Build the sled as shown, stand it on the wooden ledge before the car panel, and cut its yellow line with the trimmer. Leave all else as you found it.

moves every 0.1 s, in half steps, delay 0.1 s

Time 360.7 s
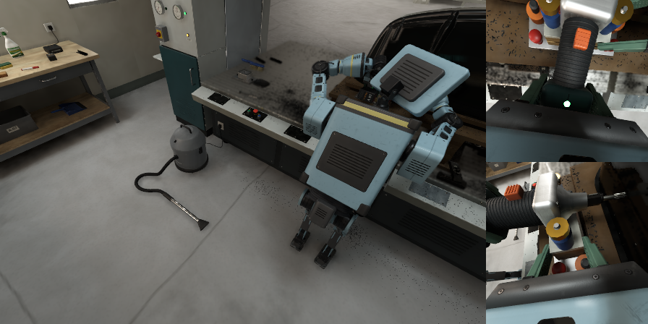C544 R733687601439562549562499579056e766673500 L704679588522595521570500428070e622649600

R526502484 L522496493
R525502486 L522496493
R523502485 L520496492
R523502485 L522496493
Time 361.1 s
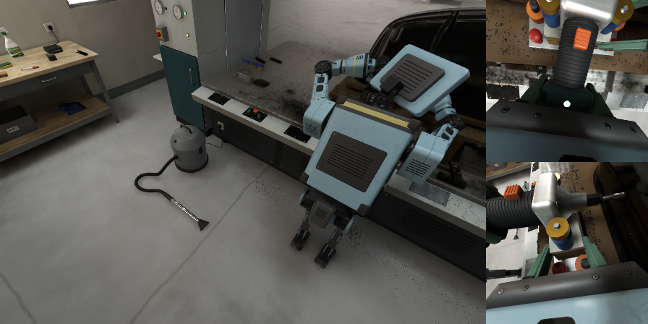C544 R736687598439562549562499579056e768674498 L707679585522595521570500428070e626648599

R524502483 L522496493
R525502486 L522496493e513490493
R525502486 L522496493
R523502485 L521496495
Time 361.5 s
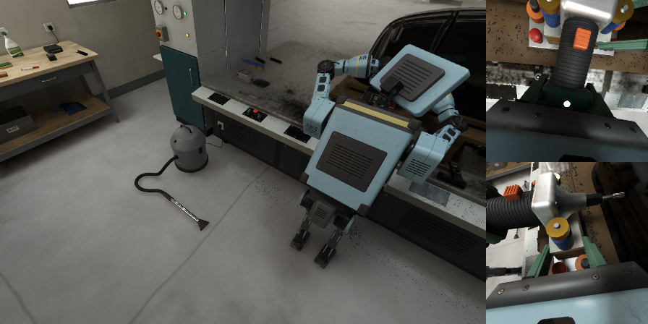C544 R740687596439562549562499579056e770675495 L710679583521595521570500428070e629647598

R523502485 L521496495
R523502485 L522496493
R526502484e512494486 L522496493
R526502484 L522496493
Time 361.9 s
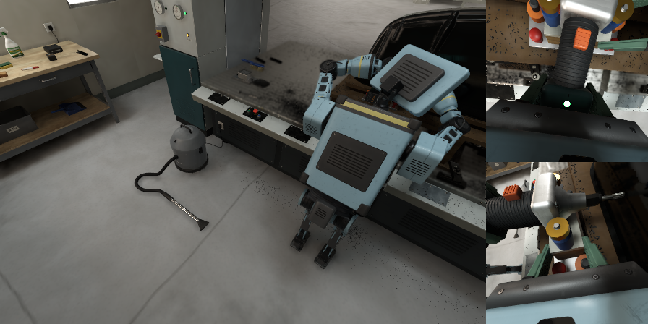C544 R743687593439562549562499579056e772675493 L713679580521595521570500428070e632646596

R523502485498502499500 L522496493
R523502485 L522496493
R523502485 L522496493
R523502485 L521496495
